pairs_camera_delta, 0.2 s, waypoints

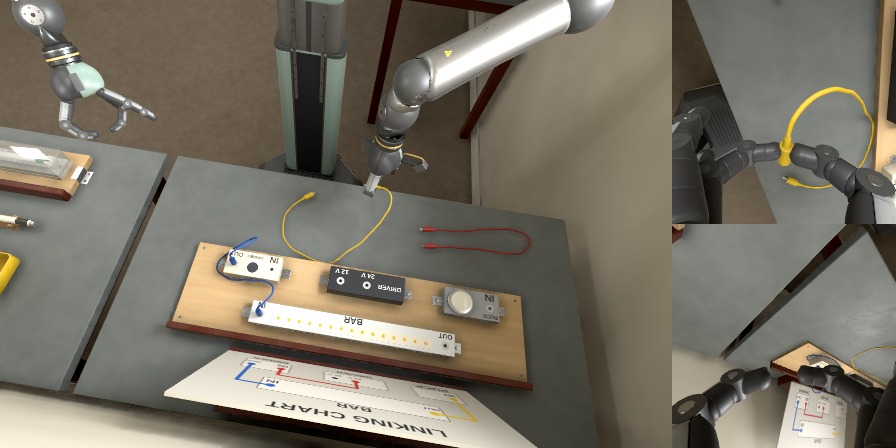R -504 -195 805, 19 82 54, 81 -44 39, 22, tips 0 -21 129, 23 103 129, 0 19 131, -23 103 129. L 93 -90 900, -12 55 82, -42 72 -55, 6, tips 0 14 129, 23 -78 145, 0 -10 131, -23 -78 145. Base. Camera 1722, 6 -45 -89

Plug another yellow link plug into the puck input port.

R: position x=+0 y=+0 z=+0 grip=+1 thumb thumb_x=+0 thumb_y=+0 thumb_z=+0 index index_x=+0 index_y=+0 index_z=+0 middle middle_x=+0 middle_y=+0 middle_z=+0 ring ring_x=+0 ring_y=+0 ring_z=+0 | L: position x=+27 y=+9 z=-8 rotation rx=-1.2 ry=-14.3 rz=-14.1 grip=-6 thumb thumb_x=+0 thumb_y=-21 thumb_z=-16 index index_x=+0 index_y=+0 index_z=+0 middle middle_x=+0 middle_y=+32 middle_z=-30 ring ring_x=+0 ring_y=+0 ring_z=+1 | base forward=+0 left=+0 turn_left=+0.0
